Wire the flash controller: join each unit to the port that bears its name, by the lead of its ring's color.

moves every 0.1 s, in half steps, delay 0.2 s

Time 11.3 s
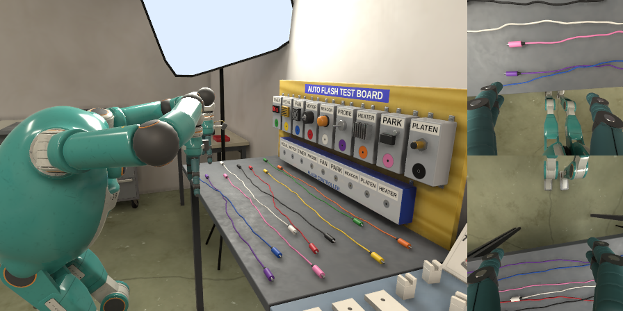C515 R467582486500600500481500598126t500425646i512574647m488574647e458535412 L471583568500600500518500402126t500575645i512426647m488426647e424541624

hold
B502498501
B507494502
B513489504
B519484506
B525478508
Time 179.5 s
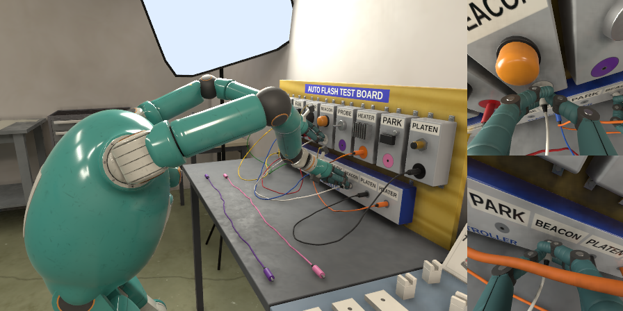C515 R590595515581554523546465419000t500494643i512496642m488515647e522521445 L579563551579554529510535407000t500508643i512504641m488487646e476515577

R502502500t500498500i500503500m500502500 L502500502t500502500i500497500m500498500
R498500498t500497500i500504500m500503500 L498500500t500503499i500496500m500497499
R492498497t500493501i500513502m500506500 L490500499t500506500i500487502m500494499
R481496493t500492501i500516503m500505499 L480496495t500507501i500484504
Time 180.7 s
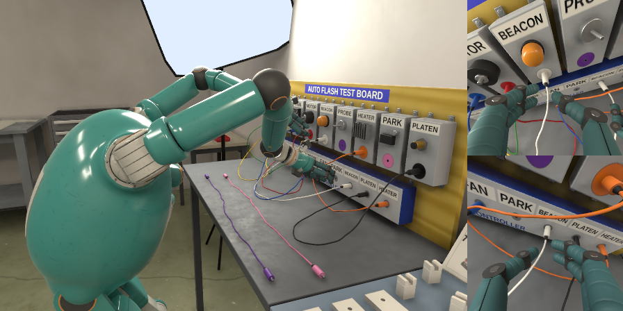C515 R572586509582553521544465417020t500481645i512518646m488519647e518508438 L562553546579553531512535407020t500519645i512482646m488481646e467505582

R418496472500534500500 L446514526500466500500
R418500470500538500500 L448522530500464500500
R419502468498540500500 L446524532500462500500
R427502461498538500500e483496545 L446526534500460502500
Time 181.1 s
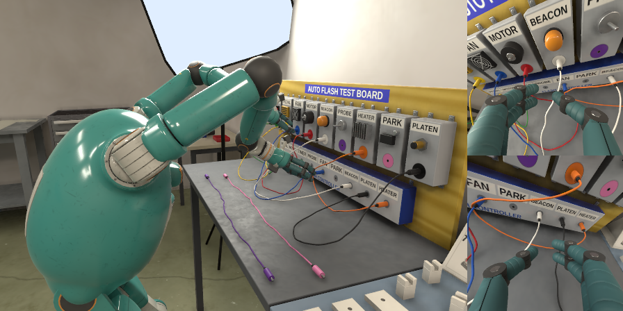C515 R554583502584554504527465410021t500480646i512518646m488519647e514503443 L549553550571554545530535411021t500519645i512482646m488481646e464501582

R434506453500538500500e487498535 L448526534500462502500
R448510442500538500500e494504523 L448528532502462500500
R459512435498538500500 L446528532502462500500e509502489
R466512426500538500500 L442530532500462500500e503490486
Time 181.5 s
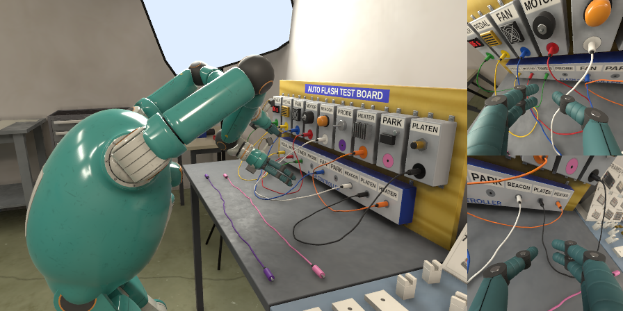C515 R538584492582554480501465406021t500480646i512518646m488519647e511502452 L537558558555554563554535423021t500520645i512482646m488481646e466502580

R472514422500538500500 L438534531500462500500e500480478
R474514418500540502500 L432538529500462500500e502484478
R476514418498540502500 L426544528500462502500e503488482
R476514420498538500500e505498484 L422548526500462502500e505496486
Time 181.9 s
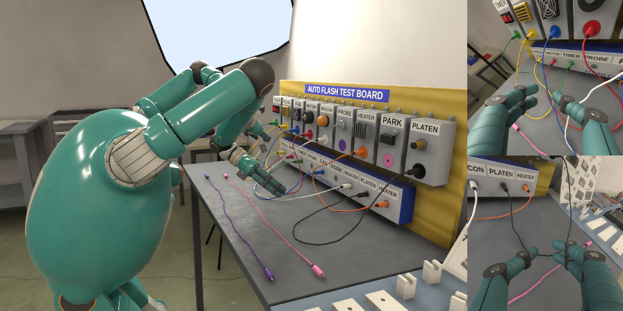C515 R530586476574553458474465410021t500480646i512518646m488519647e512504452 L523565565535553577573535442021t500520645i512482646m488481646e466500577

R476514420500538500500e497488486 L418550526500462500500e508510497
R476512420500538500500e504494476 L416550526500460500500e509520509
R476514418500540500500e513506461 L418552526500460500500
R476516416498540500500e517510455 L420552526500462500500
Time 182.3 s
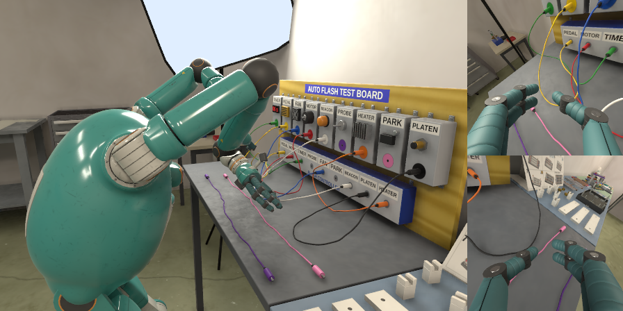C515 R524589457558553439450464421021t500480646i512518646m488519647e513503447 L505575572512553584587535465021t500520645i512482646m488481646e468500575

R478514417498538500500e514510451 L418550526500462500500
R478514423500534500500 L422550526500464500500
R481520427500530500500e518522439 L428552525500468500500
R487526437500524500500e518530445 L444550524498474500500
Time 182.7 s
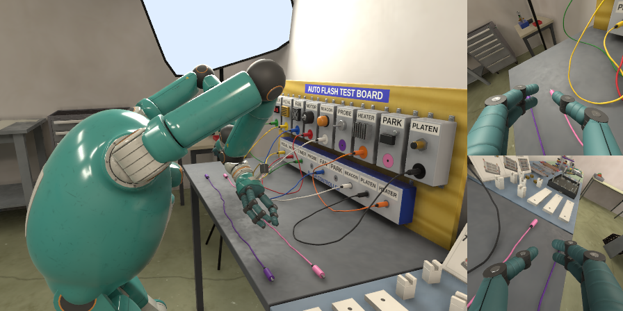C515 R519592438538553424429464440021t500480646i512518646m488519647e516505438 L487586578488553584593535492021t500520645i512482646m488481646e469506579

R492528448500518500500e513526459 L458546523498482500500
R497528466500510500500e509520481 L473538520500490500500
R501526480500504500500e509520489 L485532517500494500500
R503518488500502500500e506514496 L495522510500498500500
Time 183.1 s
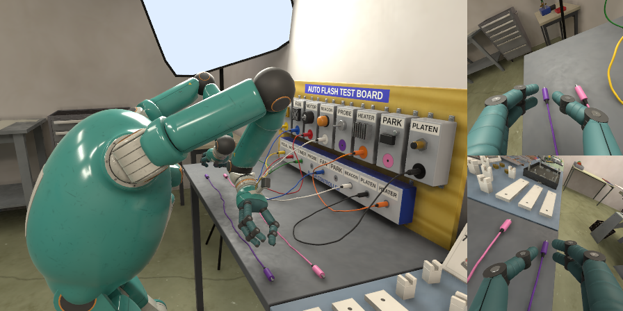C515 R515598424523553419419465454021t500480646i512518646m488519647e520510426 L473597583472553580593535510021t500520645i512482646m488481646e469513585

R501512492 L498512506
R502506498 L500506502
L500502500
hold
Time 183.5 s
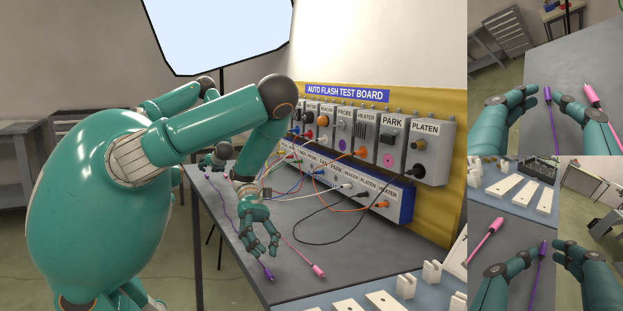C515 R515602421521553418418464456021t500480646i512518646m488519647e521513425 L471602585470553579593535512021t500520645i512482646m488481646e470516587

hold
R502504494 L498504506
R503508488500502500500 L495508512500502500500
R505516482500504500500 L491516519
R506522477500504500500 L491522521500502500500
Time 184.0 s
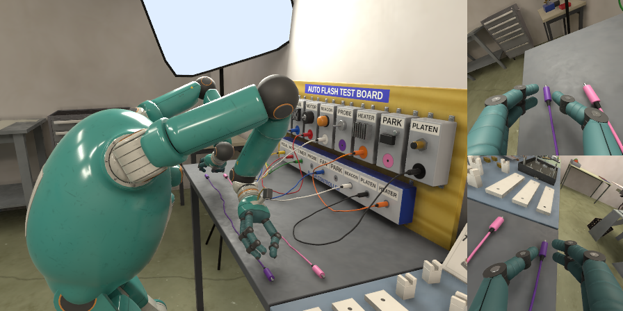C515 R516602421521553418418464456021t500480646i512518646m488519647e521513424 L471603586470553579593535512021t500520645i512482646m488481646e469517587

R505524484 L493526517
R501524492 L497526508498502500500
R500518498 L500520502
R500512500 L500512500
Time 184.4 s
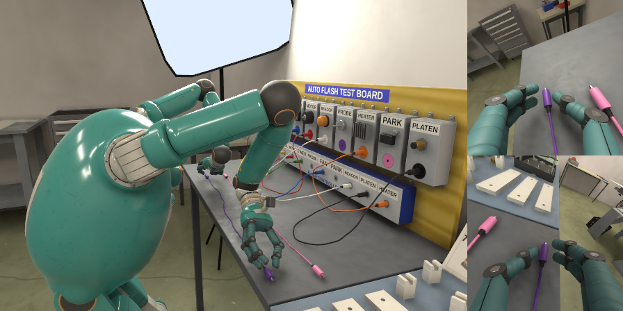C515 R517607417519553417417464458021t500480646i512518646m488519647e522516422 L469607590471553580593535511021t500520645i512482646m488481646e469519589

L500504500
hold
R500502500500500500500t500499500
hold
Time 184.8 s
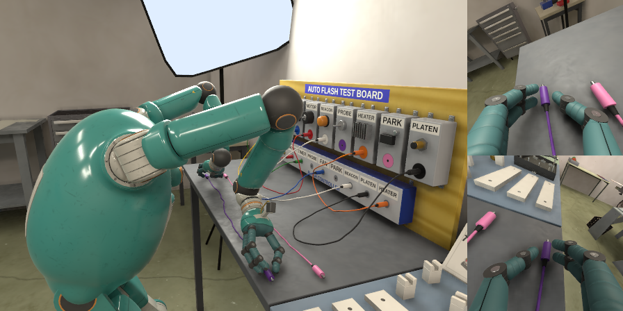C515 R517609416519553417416465458020t500481646i512518646m488519647e523519423 L469610590471553579593535510021t500519645i512482646m488481646e470521589

Rt500504500i500496500m500496500 L500502500t500497501i500503501m500503501
R498504500t500505500m500495500 L500504500502500502500t500496500i500504500m500504500
R498506498i500495500m500495500 L500506500t500496500i500505500m500504500
R498508498t500505500i500495500m500495500 L500508500t500495500i500505500m500505500
R498508500t500504500i500495500m500495500 L498510500i500505500m500505500
R498510500t500498501i500495500m500499500 L498510500t500497501i500505500m500505500
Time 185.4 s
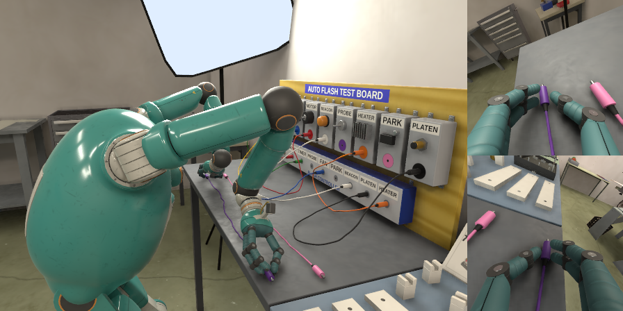C515 R517610416519553417416465458012t500486645i512515646m488515647e523519423 L469610590471552580593536510014t500515645i512485647m488484646e470522589

R498512500500502502500i500495500 L498510500t500503501i500505500m500500499
Ri500495500m500499499 L496510500i500505500m500500499
Rt500497501i500495500 Li500505500
Rt500503499i500497498m500494498 L496510498t500490496i500508496m500511496
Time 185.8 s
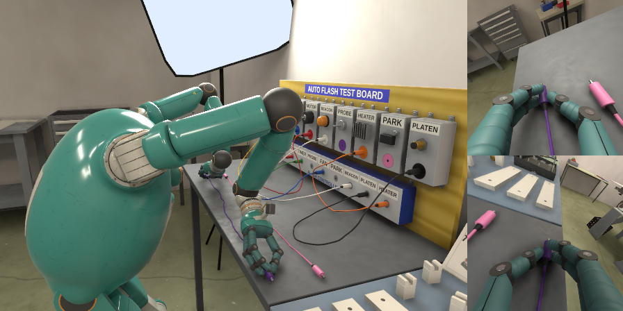C515 R517610416519552417416465458006t500489645i512510647m488515647e524520424 L470611590471552580593535510006t500511645i512491647m488485647e471523588

Rt500515493i500489494m500484494 Lt500479490i500515491m500521492
Rt500525486i500481489m500475489 Lt500471483i500521487m500528487
Rt500527483i500481489m500472487 Lt500474484i500517490m500528487
Li500514492
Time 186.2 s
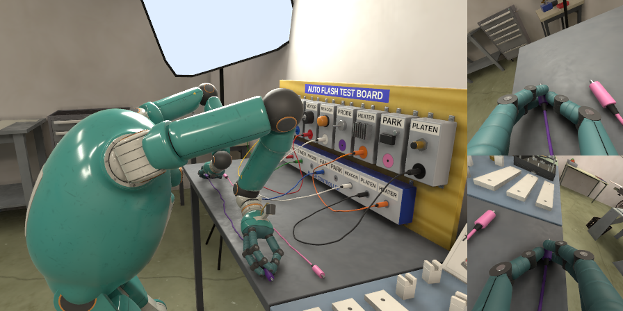C515 R517610416519552417416464459001t500491644i512504645m488516647e524520424 L470611590471552581593536510000t500508643i512499644m488485646e471523588

Li500513492
hold
hold
hold
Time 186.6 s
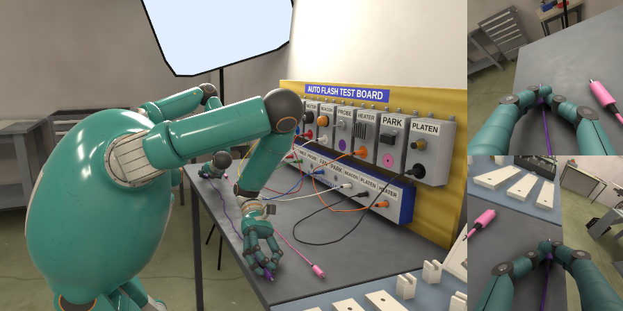C515 R517611416519552416417463459000t500494642i512498642m488516647e524520424 L470611590471552581593536510000t500506643i512502642m488484646e471523588

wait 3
R496506498 L496506498
R496502498 L496500498
R496492500 L498492498t500477485m500530486
R498482502 L500482498
R498470506t500522486i500488493m500472487 L502470494t500482490i500510495m500527488
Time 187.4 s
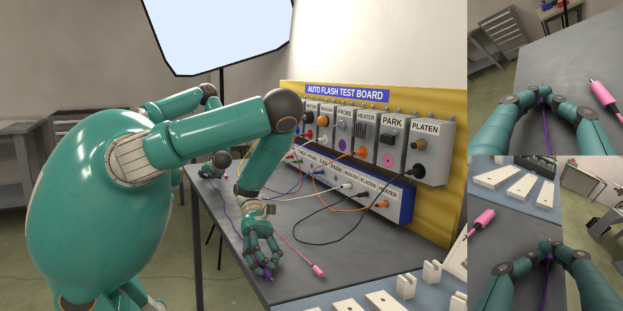C515 R517610416519552417417464458000t500494642i512498642m488516647e524520424 L469611590471552580593537510000t500506643i512502642m488484647e471523589

R497466508t500517491i500492496m500477490 L501466490t500487493i500505497m500522490
R497472508t500511495i500496499m500481493 L501472492t500493497i500501499m500518493
R498482506t500508496i500498499m500484494 L502482494i500501499
R500492504 L502492496m500517493
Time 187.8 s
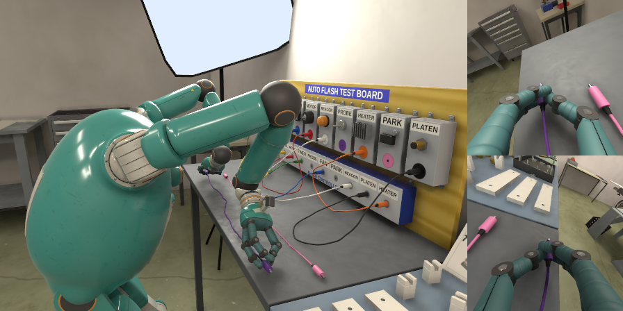C515 R516605417519553417416464458000t500494642i512498642m488516647e522516422 L469605589471553580593536510000t500506643i512502643m488484647e469519589

Rt500510495
hold
hold
hold
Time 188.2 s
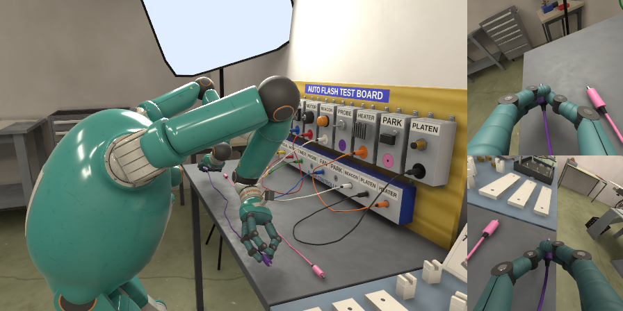C515 R516602418519553417416464459000t500493643i512500643m488516647e521514422 L470603588471552580593536510000t500508644i512500643m488485647e468517589

hold
L500502500
hold
L500502500
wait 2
R503498508500496500500 L506498498500502500500e503492492
R505494516500494500500 L514492495500506500500
R512488527500490500500 L527482490500512500500
R517484541500484500500e494482533 L541476487500520500500
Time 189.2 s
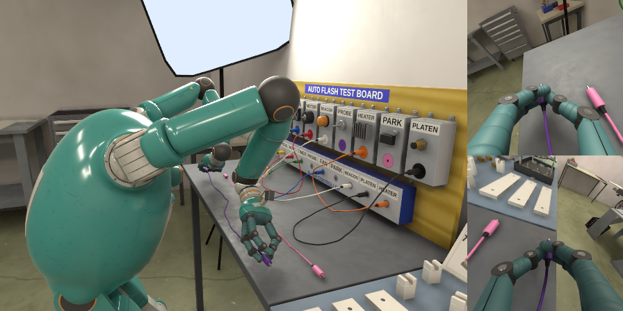C515 R516602419519553417417464458000t500493643i512500643m488516647e521514422 L470603588471553580593536510000t500508644i512500643m488485647e469517588

R524476556500478500500 L555468482500526500500
R529472566500474500500 L564460477500530500500
R531470570500470500500 L570456475500534500500
R531470572500468500500 L572456475500536500500
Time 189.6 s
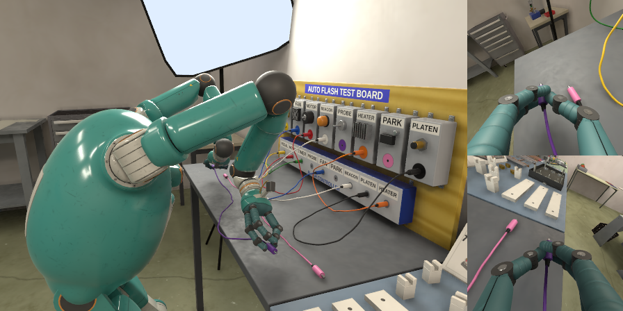C515 R520598428529553420422464448000t500493643i512500643m488516647e520511429 L479598585483553583593536497000t500508644i512500643m488485647e469513584

R532470574500468500500 L572454477500536500500
R532470574500468500500 L572454477500536500500e491466481
R531468572500468500500 L572456477500536500500
R531468572500468500500 L574456474500538500500
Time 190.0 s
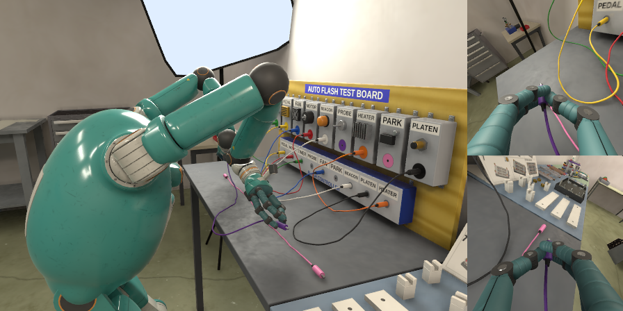C515 R527592444547553429436464432000t500493643i512500643m488516647e517506437 L496588579505553585589536472000t500508644i512500643m488485647e469506580

R533470572500466500500e482478521 L572456477498538500500
R533470572500466500500 L572454477500536500500
R531468572502466498500 L573456479500536500500
R531468572502466498500 L574456476500538498500e482480501
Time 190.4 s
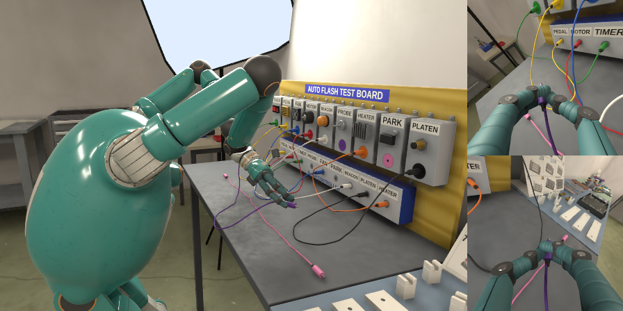C515 R535585460562553442455464418000t500493643i512500643m488516647e514502442 L512578574528553580578536449000t500508644i512500643m488485647e466500578

R533470572500466500500 L572456477500538498500t500489495i500504498m500519492
R533470572500468500500 L572454477500536500500t500486494i500506497m500521491
R533470572500468500500 L573456479498536500500t500487494
R533468572500466500500 L573458479500536500500t500491496i500502499m500518493
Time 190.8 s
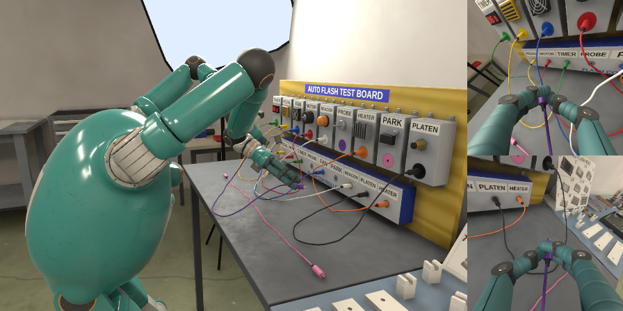C515 R542578476575552460477464410000t500493643i512500643m488516647e511498445 L529568568549553569561536429000t500508644i512500643m488485647e462496578

R533468570500466500500 L569470481500534500500t500488494i500505498m500520491
R533470570502468500500t500512494i500495498m500483494e494490496 L563488483500534500500t500485492i500507496m500523490
R535470572502468500500e494492498 L553514486500534498500t500482490i500510495m500525488
R533468572500468500500t500511495i500497498m500484494 L543538489500532498500t500479488i500511493m500527486e507524518
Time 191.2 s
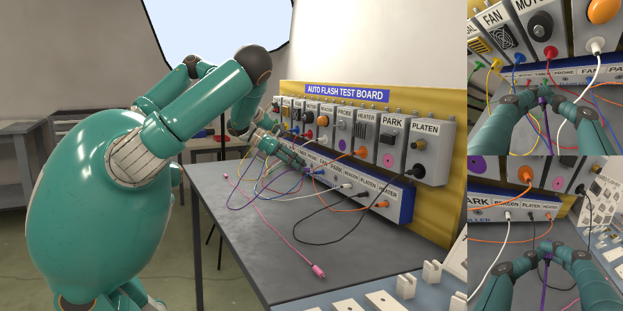C515 R550571493583552480500464407000t500493643i512500643m488516647e509496445 L545560563565554554540536416000t500508644i512501643m488485647e460496580

R533470570500468500500t500514493i500494497m500482493 L534564496500526500500t500477486i500513492m500530485e517534515
R537470569500470498500t500513493i500495497 L526582498498520500500t500482490i500509495m500526488e525546514
R543478565500474500500t500512494i500496498m500483494 L522594504498514500500t500487494i500504498m500522490e529552512
R546484559502478500500t500515492i500493497m500480492 L521590510t500492497i500501500m500519493
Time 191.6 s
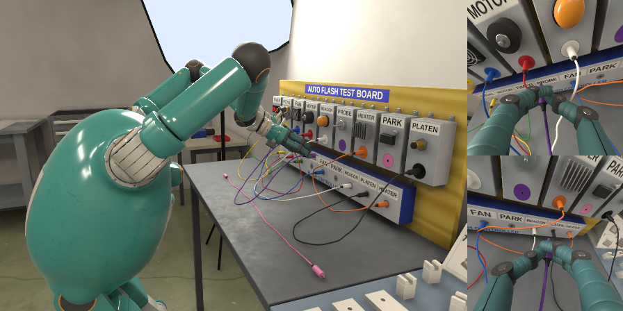C515 R557564509585552500522464409000t500493643i512499643m488516648e508495445 L555567561576553538520536409000t500507644i512503642m488485647e462501583

R552492548502482500500t500518489i500491495m500478490 L521580514500502500500t500489494m500515494
R555500538500488500500t500521488i500489494m500475489 L523568518t500488494m500516494
R554506528t500523485i500487492m500473487 L526552524
R547510519t500518490i500491495m500477490 L524538526
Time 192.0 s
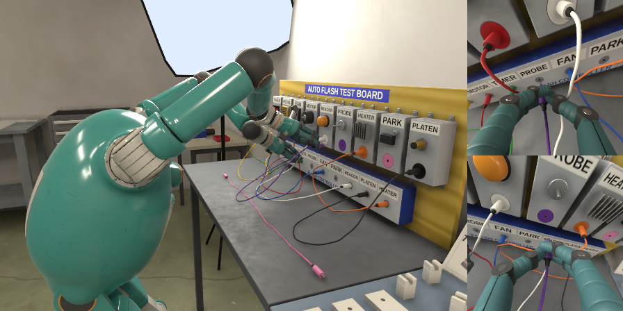C515 R567561522584552514537464414000t500494643i512499643m488516648e511499446 L560586562578554532514535407000t500508644i512502643m488485647e469513585

R535508511t500512494i500496498m500481493 L520522523
R523504506t500509496i500498499m500483494 L517512517e506506496
R512502503 L513506509
R508500501t500510495 L506502504
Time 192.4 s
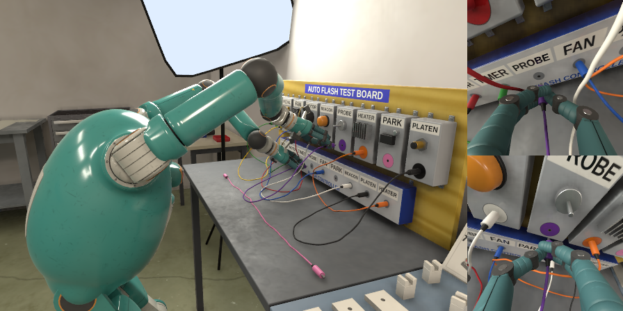C515 R578562527584553516539464415000t500494643i512498643m488516648e513504450 L565595567578554532514535407000t500507644i512501643m488485647e472520586

L502504502
hold
hold
R500500500
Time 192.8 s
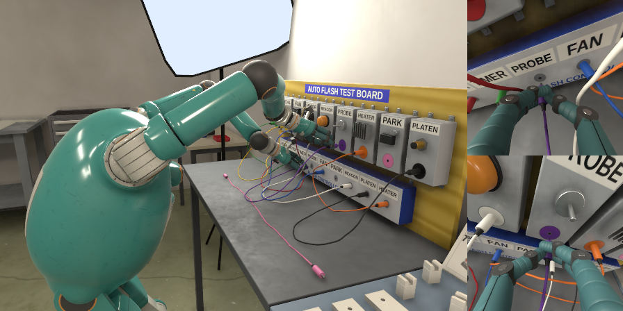C515 R580562528584553516539464415000t500493643i512499643m488516648e514505450 L567596569578554532514535407000t500507644i512501643m488485647e473520585

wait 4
L500498502
hold
hold
hold
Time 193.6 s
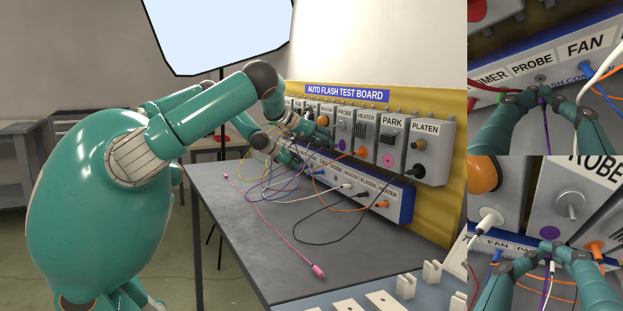C515 R580562528584552516539464415000t500493643i512499643m488516648e513505450 L567596569578554532514535407000t500507644i512501643m488485647e473520585

R504500500 L504498502
R508500501500502502500 L508498503
R510500503 L510500503502502498500
R510500503 L508500503
R510502501 L508500503500500500500
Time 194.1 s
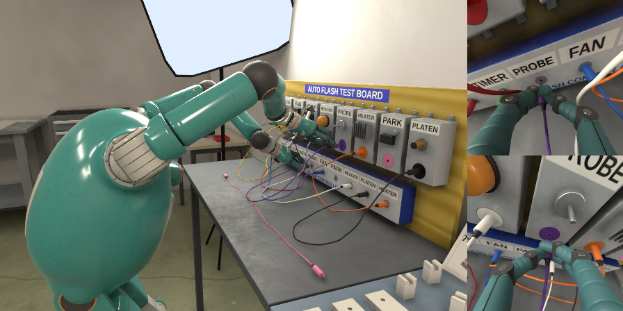C515 R581562528583553515538465415000t500493643i512499643m488516648e514505451 L568596569578554532514535408000t500507644i512501643m488485647e473520585

R510500501 L508500501
R510500503 L510500503
R512502505 L512500505
R512500503t500513494i500495498m500482493 L512500505t500486493i500504498m500518493
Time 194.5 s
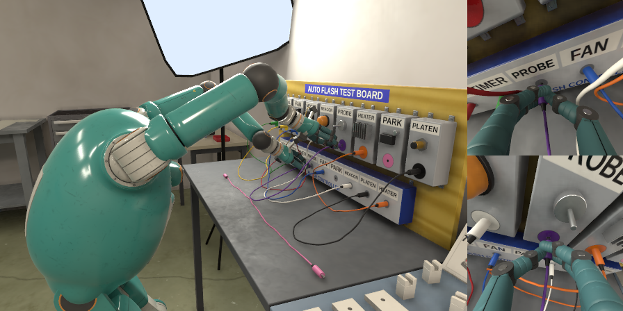C515 R583563528583553515538465415000t500493643i512499643m488516648e514507451 L570596570578553532514536408000t500507644i512501643m488485647e473521584

R514500501t500516491i500493496m500479491 L514502505t500483491i500507496m500520492
R516502503t500518490i500490495m500477490 L517502507t500481489i500509495m500523490
R518504503t500521487i500488493m500474488 L517502509t500478487i500511494m500525489
R524504502t500523485i500486492m500472486 L523502510t500476485i500513492m500527487
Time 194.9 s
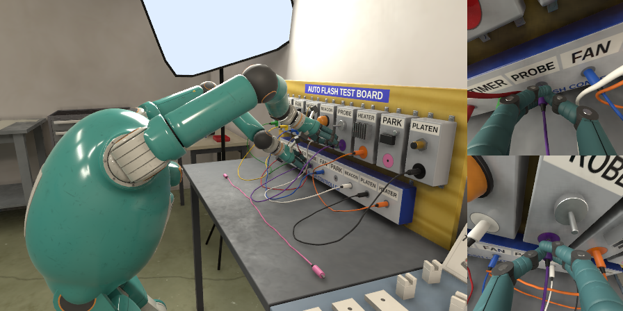C515 R584562529583553515538465415000t500494643i512499643m488516648e514508452 L571596570578554532514536408000t500507644i512502643m488485647e474521584

R528504504t500525483i500485491m500470485 L527502512t500474483i500514491m500530486
R530506504t500525484 L529504512
R532506504 L525502512
L525502512
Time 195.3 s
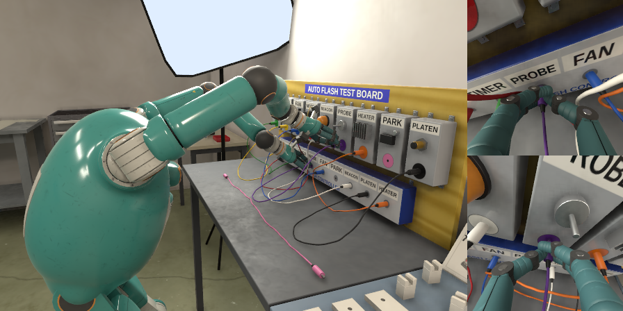C515 R585562529583554515538465415000t500495642i512497642m488516647e515509453 L573596570578554532514535407000t500506643i512503642m488485647e474522583

R524506502
hold
hold
hold
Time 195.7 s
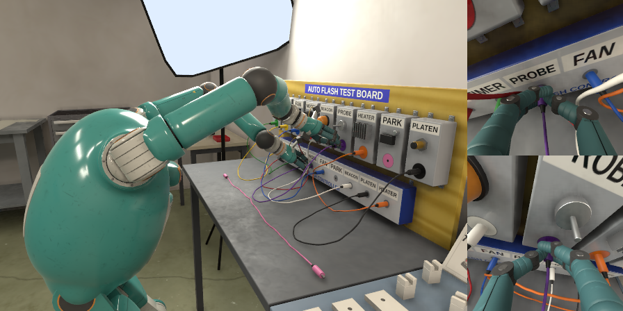C515 R586563530583554515538465415000t500495642i512497642m488516647e515509453 L573596570578554532514535407000t500506642i512503642m488484647e475522583

R512502501t500513493i500493496m500484494 L513500507t500478486i500510494m500527487
R502500500t500499500i500499500m500499500 L502500502t500491495i500498500m500516494
R500500500t500499500i500501500m500501500 L502500500500502500500t500508501i500483504m500502498
Rt500498500i500502500m500502500 Lt500514503i500479505m500497499
R498500498t500497500i500504500m500503500 L500498498t500515503
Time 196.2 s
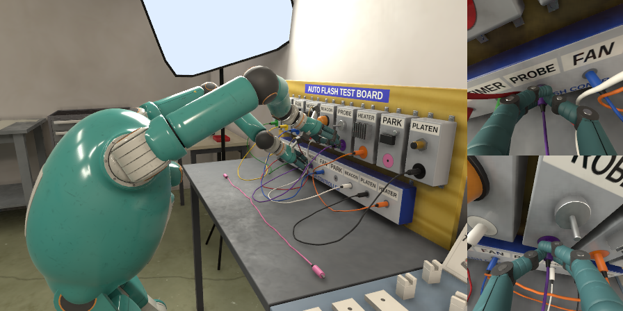C515 R585562529583553515538465415000t500493643i512498643m488517648e515508453 L573596570578554532514536408000t500507643i512501642m488484647e474522584

R492500497t500493501i500513501m500505499 L494498494500500500500i500488502m500497500
R479494493t500491502i500516503m500504499 L481494489t500503501i500493501m500498500
R469488490t500492502i500515503m500500499e489474487 L471490484i500495501e492480505
R457478487t500494502i500510503m500497500e485466483 L464480479e490474503
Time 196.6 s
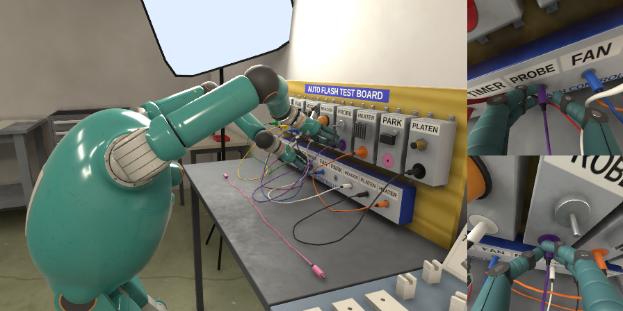C515 R584562529583553515538465415007t500489643i512505643m488521647e515508452 L572595570578554532513535407023t500521646i512483646m488481647e474521584

R447470482e482460475 L462470475i500498500m500501500e484470503
R440460474500502502500i500503501m500497500e491474485 L464456473i500501500m500502500e480462501
R437460467500506502500t500498500e478456470 L468444472e478456498
R444470450500512500500t500499500e472452470 L472432478i500502500
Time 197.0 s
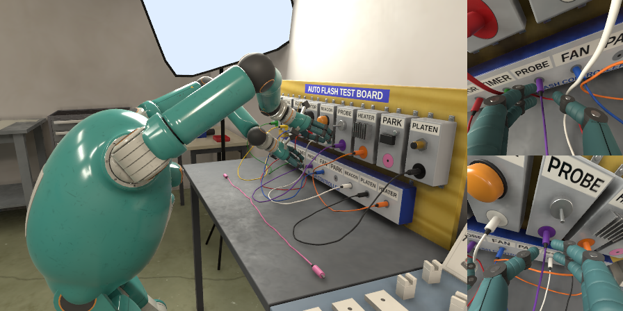C515 R574557526584553515538465415020t500482645i512517646m488520647e512501448 L564590565578554532513535407024t500520646i512479647m488480647e471516585

R449476438500518500500 L477418482500496500500
R456504423498526502500 L477430488500490502500
R465512412500532500500e498492470 L481436491500486500500
R469520404500536500500e510506469 L483454493500478500500
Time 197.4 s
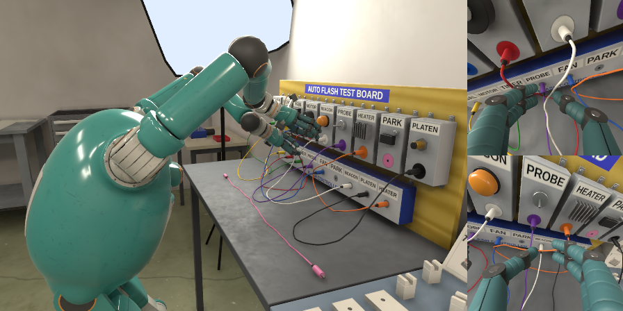C515 R562551513584553507529465411021t500481645i512518647m488519647e507492441 L558574560577554534515535408022t500520646i512481647m488481647e465506584

R469524402498538500500 L483470493500470500500
R471526402498538500500 L483482493500466500500
R471528402500538502500 L481494493500464500500
R471526402500538502500 L481494493502462500500e528492446
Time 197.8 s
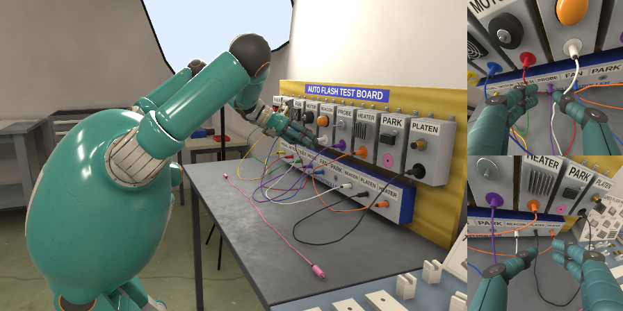C515 R555555492583553484505464407021t500481645i512518647m488519647e507491435 L554565559570554547532535412022t500520646i512481647m488481647e464500579

R471526402498540500500 L481496493502460500500
R469526402498540500500 L484494495500460500500
R471526404500538500500e502504470 L484498497500462500500
R471524404500536500500e501506466 L478500500500464500500
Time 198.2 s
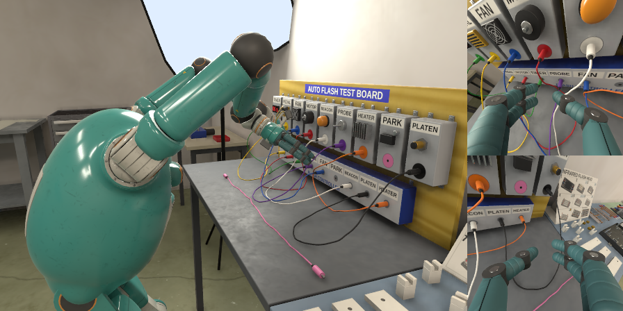C515 R548561470575553461478465409021t500481645i512518647m488519647e508492429 L549564558553553566556536425022t500520646i512481647m488481647e470498569

R471526404498536500500e505510464 L472506502500464500500
R477534409498538500500e511516465 L463516511500466500500
R484548417500538502500e516526475 L451530520500468500500
R493562430500536500500 L438544531500470500500
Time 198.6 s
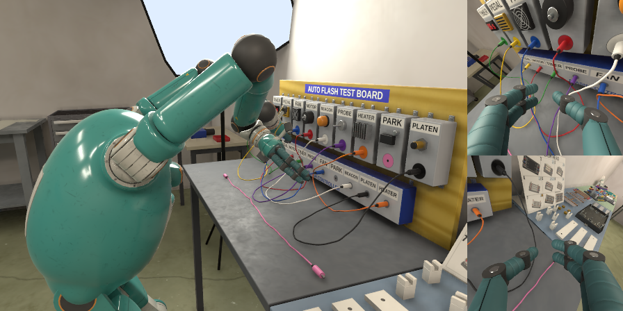C515 R541567448562553442454465419021t500481645i512518647m488519647e509493421 L543565559534553578574536443022t500520646i512481647m488481647e475501561

R500572440498536500500 L429552537500470500500
R508582451498534500500 L423558542500470502500
R513586461500530500500 L423558542500472502500
R514580467500524500500 L425556542500472500500e500518524
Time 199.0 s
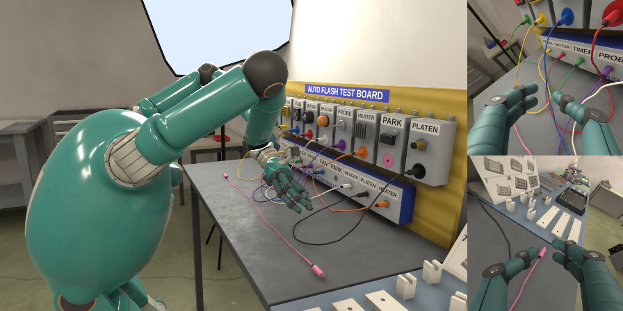C515 R540581432543553427433464435021t500481645i512518647m488519647e514501417 L529574566515553583585536462022t500520646i512481647m488481647e476504563

R512570471500516500500e521540509 L425552538500468500500
R510552477500510500500e514530505 L426544534500466500500
R507536483 L428540531500466500500
R503522492 L434538529500466500500
